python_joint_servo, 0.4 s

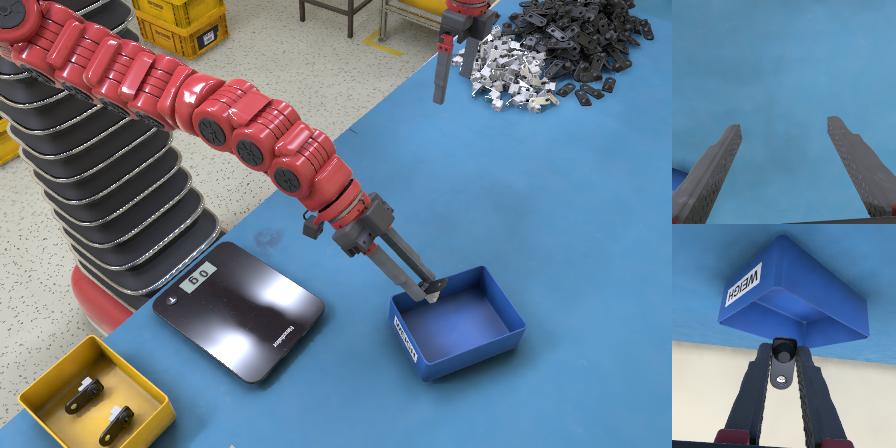R joints 28 17 -23 8 -29 -13 2, 849 -86 101, 78 10 -61, -13 99 0, 22. L joints 37 32 -21 1 3 -33 5, 703 235 187, 0 0 -100, 0 100 0, 80. Torso joints 769. Camera 1042 -526 762, -40 52 -75, 80 61 -1
right.servo_j([0.482, 0.289, -0.394, 0.146, -0.501, -0.233, 0.035])
right.gripper.move(0.022)
left.servo_j([0.647, 0.554, -0.361, 0.026, 0.061, -0.580, 0.084])
left.gripper.move(0.080)
torso.move(0.769)

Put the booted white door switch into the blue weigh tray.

right.servo_j([0.500, 0.287, -0.433, 0.183, -0.519, -0.284, -0.014])
right.gripper.move(0.000)
left.servo_j([0.649, 0.552, -0.362, 0.025, 0.057, -0.578, 0.083])
torso.move(0.727)
